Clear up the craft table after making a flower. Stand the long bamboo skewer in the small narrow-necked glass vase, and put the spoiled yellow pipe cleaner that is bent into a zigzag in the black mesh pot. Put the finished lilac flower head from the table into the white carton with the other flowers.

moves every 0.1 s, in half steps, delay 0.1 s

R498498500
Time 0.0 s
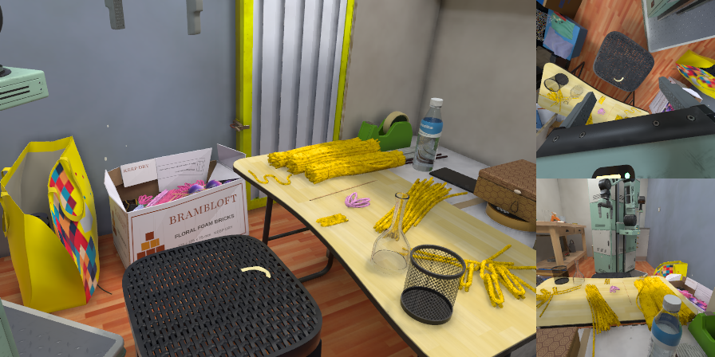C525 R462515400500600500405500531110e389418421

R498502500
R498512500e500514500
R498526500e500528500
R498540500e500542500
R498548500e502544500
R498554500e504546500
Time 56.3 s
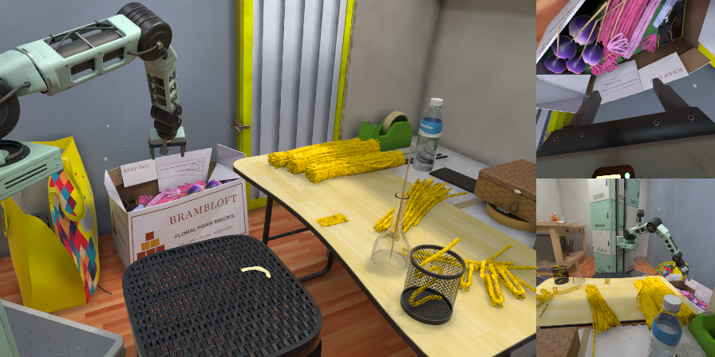C525 R417639584484585551405500470090e430526497

hold
hold
hold
hold
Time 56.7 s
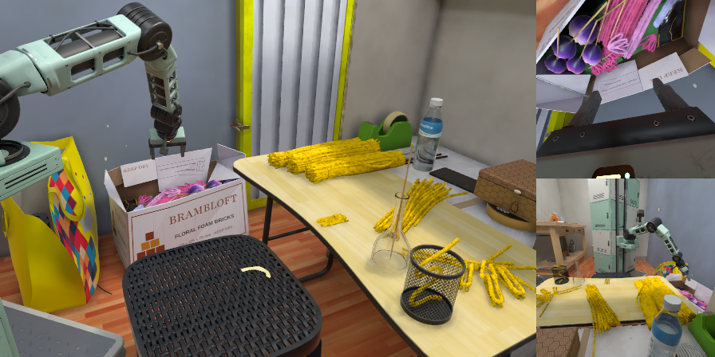C525 R417639584484585551405500470090e430526497

done
